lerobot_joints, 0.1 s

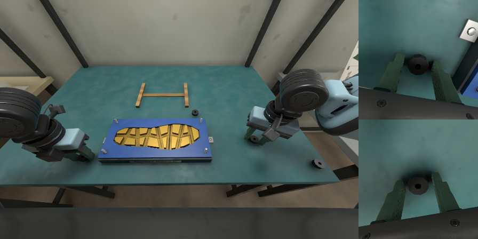R joints 113 61 -81 126 88 -95 -90, 419 -266 16, -1 -1 -100, 43 90 -1, 40. L joints 102 75 -69 138 88 -95 67, 355 310 17, 0 0 -100, 8 -100 0, 41. Torso joints 345. Base. Head 0 52. Camera 210 0 389, 62 0 -78, 0 -100 0
{"right_j1.pos": 113.3, "right_j2.pos": 60.8, "right_j3.pos": -81.0, "right_j4.pos": 125.7, "right_j5.pos": 88.1, "right_j6.pos": -94.6, "right_j7.pos": -89.8, "right_grip.pos": 36, "left_j1.pos": 102.1, "left_j2.pos": 74.7, "left_j3.pos": -69.3, "left_j4.pos": 137.9, "left_j5.pos": 88.2, "left_j6.pos": -95.4, "left_j7.pos": 66.7, "left_grip.pos": 37, "t1.pos": 344.9, "forward.pos": 0.0, "left.pos": 0.0, "turn_left.pos": 0.0, "pan.pos": 0.0, "tilt.pos": 51.6}

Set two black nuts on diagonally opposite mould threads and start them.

{"right_j1.pos": 113.3, "right_j2.pos": 60.8, "right_j3.pos": -80.9, "right_j4.pos": 125.7, "right_j5.pos": 88.1, "right_j6.pos": -94.7, "right_j7.pos": -89.8, "right_grip.pos": 13, "left_j1.pos": 102.2, "left_j2.pos": 74.7, "left_j3.pos": -69.3, "left_j4.pos": 137.9, "left_j5.pos": 88.3, "left_j6.pos": -95.4, "left_j7.pos": 66.7, "left_grip.pos": 12, "t1.pos": 344.9, "forward.pos": 0.0, "left.pos": 0.0, "turn_left.pos": 0.0, "pan.pos": 0.0, "tilt.pos": 51.6}
